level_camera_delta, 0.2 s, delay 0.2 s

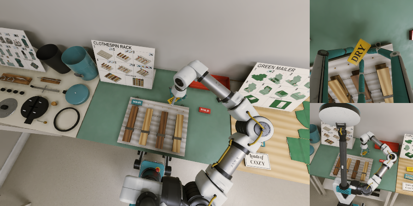R 132 739 302, 1 100 2, 52 2 -85, 39, tips 0 -31 200, 19 13 198, -19 12 199. Base. Camera 1634, 0 93 36, 100 1 0

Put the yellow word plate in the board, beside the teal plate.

R365503478501568502484t500514497i500490499m499491499
